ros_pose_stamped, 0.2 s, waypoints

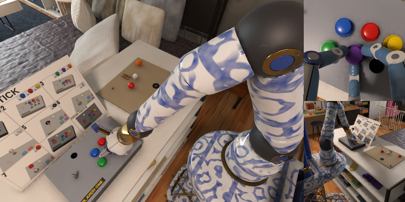R 470 248 888, 43 23 -87, -3 -96 -27, 25, tips 0 -20 147, 19 10 146, -18 10 146. Base. Camera 205 365 1505, 36 -50 -79, -80 -60 3
pose: {position: {x: 0.4700, y: 0.2476, z: 0.8883}, orientation: {x: -0.967, y: 0.046, z: -0.217, w: 0.128}}
gripper: {position: 0.0250}
thumb: {thumb_x: 0.0000, thumb_y: -0.0198, thumb_z: 0.1469}
index: {index_x: 0.0187, index_y: 0.0103, index_z: 0.1465}
middle: {middle_x: -0.0178, middle_y: 0.0100, middle_z: 0.1464}
base: {forward: 0.0000, left: 0.0000, turn_left: 0.000}

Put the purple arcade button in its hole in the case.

pose: {position: {x: 0.4702, y: 0.2477, z: 0.8873}, orientation: {x: -0.966, y: 0.046, z: -0.218, w: 0.128}}
gripper: {position: 0.0100}
thumb: {thumb_x: 0.0000, thumb_y: -0.0148, thumb_z: 0.1449}
index: {index_x: 0.0126, index_y: 0.0083, index_z: 0.1444}
middle: {middle_x: -0.0128, middle_y: 0.0070, middle_z: 0.1444}
base: {forward: 0.0001, left: 0.0001, turn_left: 0.000}
